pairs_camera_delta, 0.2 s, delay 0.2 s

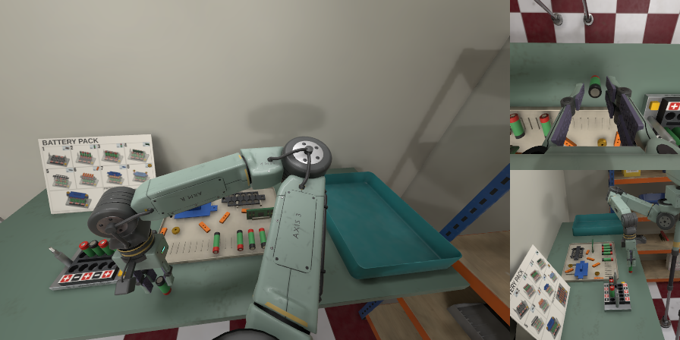R -245 282 448, 1 84 54, -99 6 -9, 36. Base. Camera 561, 0 -81 -58

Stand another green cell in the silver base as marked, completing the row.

position x=+0 y=-1 z=+0 rotation rx=+3.0 ry=-0.3 rz=+0.4 | base forward=+0 left=+0 turn_left=+0.0
